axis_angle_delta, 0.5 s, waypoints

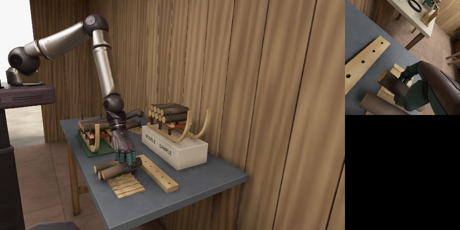R 209 -503 74, 4 13 -99, -28 -95 -14, 30, tips 15 24 124, 23 69 125, 7 69 125, -10 40 59, -21 40 53. Base. Camera -265 -1095 465, 76 60 -24, 63 -77 4

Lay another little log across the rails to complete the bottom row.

position: 2.0 5.5 10.0; rotation: 0.98 -0.22 0.00 9.3; gripper: 1.3; thumb: 0.2 2.3 -0.6; index: -0.1 -1.4 -0.4; middle: 0.0 -0.9 -0.4; ring: -0.1 0.2 -0.2; little: 0.0 0.1 -0.1
base: 0.0 0.0 0.0
